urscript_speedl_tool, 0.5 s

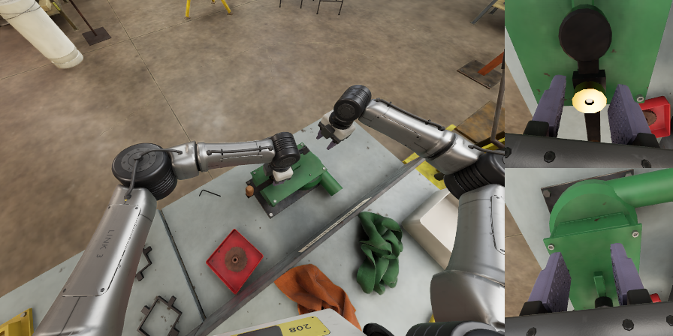R 274 515 359, 0 100 0, 55 0 -84, 44. L 84 560 237, 0 100 0, 32 0 -95, 46. Base. Camera 753, 0 90 43, 100 0 0

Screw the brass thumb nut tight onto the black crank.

speedl(in_tool([0.000, 0.000, 0.000, 0.00, 0.00, 0.00]), a=5) # right
rq_move(136) # right
speedl(in_tool([0.000, 0.000, -0.025, 0.00, 0.00, 0.00]), a=5) # left
rq_move(131) # left
set_base([0.000, 0.000, 0.000])
